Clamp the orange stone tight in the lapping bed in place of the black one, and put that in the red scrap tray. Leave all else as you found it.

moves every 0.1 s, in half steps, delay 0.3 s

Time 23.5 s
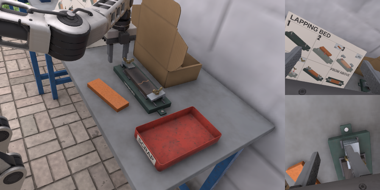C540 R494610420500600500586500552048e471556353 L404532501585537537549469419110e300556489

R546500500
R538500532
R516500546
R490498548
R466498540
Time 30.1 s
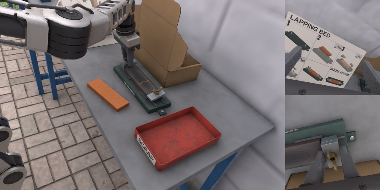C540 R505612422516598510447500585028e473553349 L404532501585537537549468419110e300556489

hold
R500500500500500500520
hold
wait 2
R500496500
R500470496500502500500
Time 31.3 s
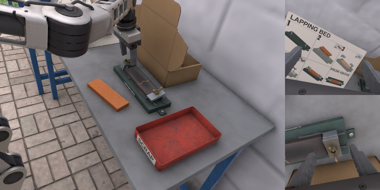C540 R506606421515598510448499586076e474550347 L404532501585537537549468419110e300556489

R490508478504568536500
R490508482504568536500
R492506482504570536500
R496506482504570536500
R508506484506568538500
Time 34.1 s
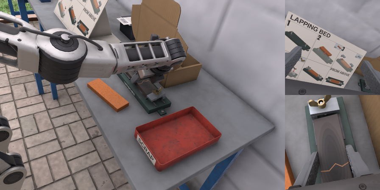C540 R517615403471582549586500551050e472560339 L404532501585537537549468419110e300556489

R508428468502516500500
R512440438504530500500
R518458412506542500500
R522472396506550500500
R526476398504554498500
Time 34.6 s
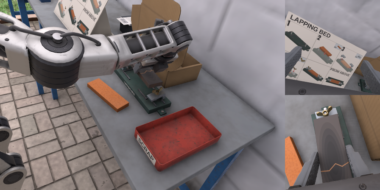C540 R518601398476582552590499543050e473556330 L404532501585537537549468419110e300556489

R534490412500556500500
R544504428498560502500
R550514440496562504500
R552518444494564504500
R550520446494564504500
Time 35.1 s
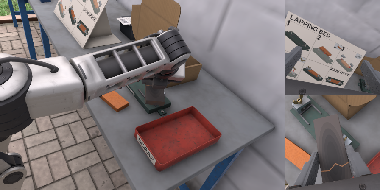C540 R526595372505580559600498494050e465552300 L404532501585537537549468419110e300556489

R548522446494564504500
R544526444498562502500
R540528444502558498500
R530528450502550496500
R522522460502538498500
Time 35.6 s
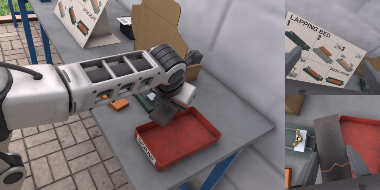C540 R540601356534584543578500437050e461550294 L404532501585537537549468419110e300556489

R512512478502522498500
hold
hold
hold
hold
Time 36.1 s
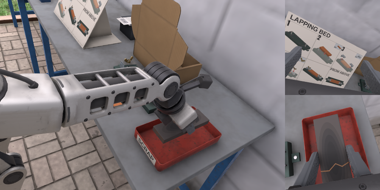C540 R547607346549582529551500414050e460550292 L404532501585537537549469419110e300556489

R500526500
R500552500
R498554500
R498538498
R498526498
R498518500e506500506
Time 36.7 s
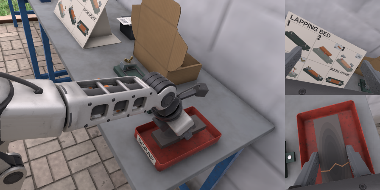C540 R547615346549582529552500414050e460552293 L404532501585537537549469419110e300556489

hold
hold
R500500500
hold
R500502500500500500518
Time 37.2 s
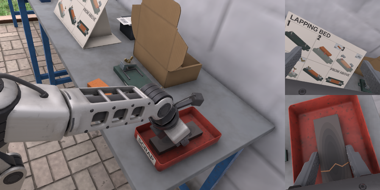C540 R546620346549582530552500414050e461553294 L404532501585537537549469419110e300556489

hold
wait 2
R500496500
R500468500
R498440502500496500508
R482432516500476500500
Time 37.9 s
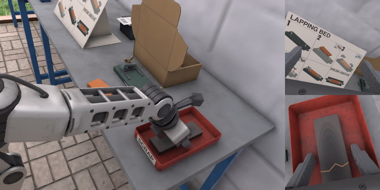C540 R546620346549582530552500414068e461553294 L404532501585537537549468419110e300556489

R464444530500456500500
R456468538500444498500
R450488542500438498500
R444498544498436500500
R440496546498434500500
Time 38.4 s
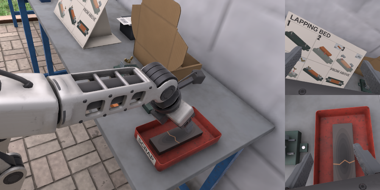C540 R541606351542582540570500428076e459549290 L404532501585537537549468419110e300556489

R432492550498434502500
R424486554496436502500
R420484556494436502500
R418486554494434502500
R416492556496434502500
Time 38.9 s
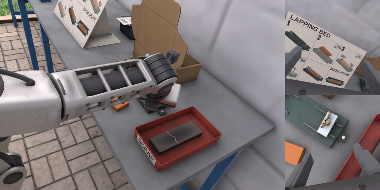C540 R524604364511583555598499482076e459550291 L404532501585537537549468419110e300556489

R416498556496436502500
R416504552498438502500
R420508550500442500500e518510538
R432508542502450500500
R448506532500462502500
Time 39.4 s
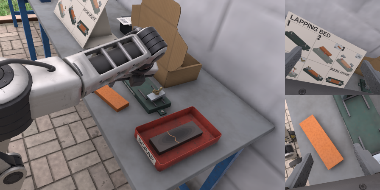C540 R501602379477585547590500543076e464553299 L404532501585537537549469419110e300556489

R472504518500480502500
R492500506500494500500
hold
hold
R506528494
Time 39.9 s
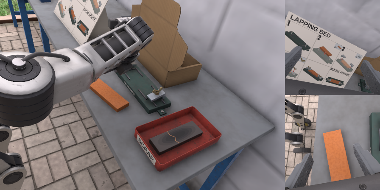C540 R487603387462585537570500572076e468555307 L404532501585537537549468419110e300556489

R512556490
R512564492
R508558496
R504550498
R502538498
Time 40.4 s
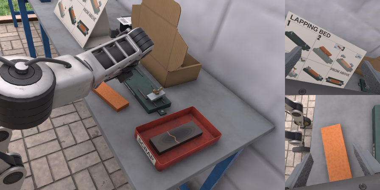C540 R489611386462585537570501572076e467557308 L404532501585537537549469419110e300556489

R500520500
R500506500
hold
hold
R498500500500500500460
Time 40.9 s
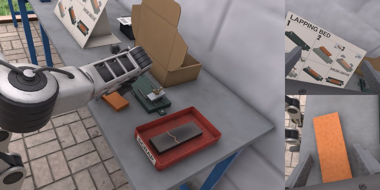C540 R489621386462585537570500571076e467561310 L404532501585537537549468419110e300556489

R498500500500500500460
R500500500500500500460
R500500500500500500460
R500498500500500500490
R500490500500500500490
R502476502500500500490
R512448508502504500500
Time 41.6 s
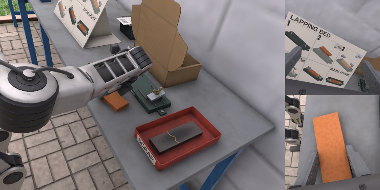C540 R489621386462585537570501571050e467561310 L404532501585537537549468419110e300556489

R524424514502512500500
R544420526500520500500
R562432536500528500500
R562448538500528500500
R550460530500522500500
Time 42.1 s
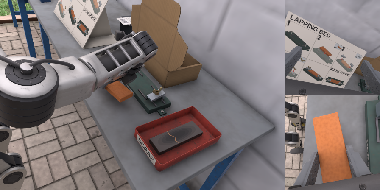C540 R493609388464585539574500567050e468558309 L404532501585537537549469419110e300556489

R526478518500512498500
R508492506
hold
hold
R524512510488502498500
